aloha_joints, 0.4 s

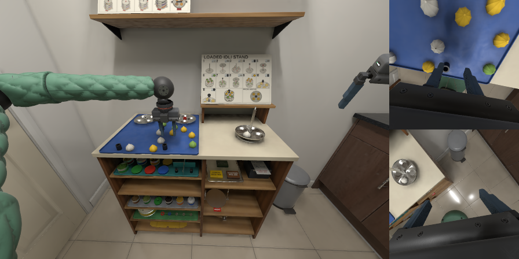R joints 139 69 -104 126 -76 99 -110, 571 -360 281, 33 -9 -94, -26 -97 0, 110. L joints 121 58 -111 122 106 -86 -107, 631 264 79, 1 -1 -100, 22 -98 1, 46. Torso joints 452. Base. Camera 147 20 397, 85 20 -49, 23 -97 0
[2.107, 1.017, -1.935, 2.136, 1.847, -1.499, -1.863, 0.42, 2.424, 1.207, -1.808, 2.200, -1.333, 1.734, -1.919, 1.00, 0.452, 0.000, 0.000, 0.000]

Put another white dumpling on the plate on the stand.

[2.156, 1.212, -1.965, 2.190, 1.814, -1.579, -1.845, 0.42, 2.423, 1.206, -1.809, 2.199, -1.333, 1.734, -1.919, 1.00, 0.452, 0.000, 0.000, 0.000]
